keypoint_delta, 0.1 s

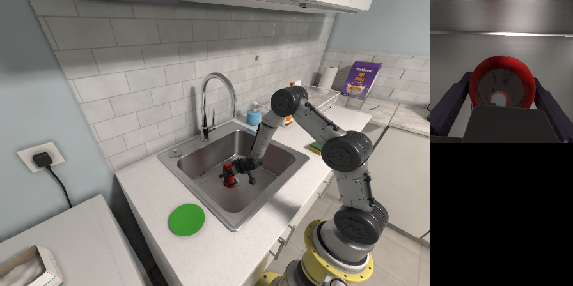R 67 638 653, -39 76 52, 80 0 60, 79. Camera 685, 0 57 82, 100 0 0

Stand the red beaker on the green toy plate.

R500500500504500503496500497
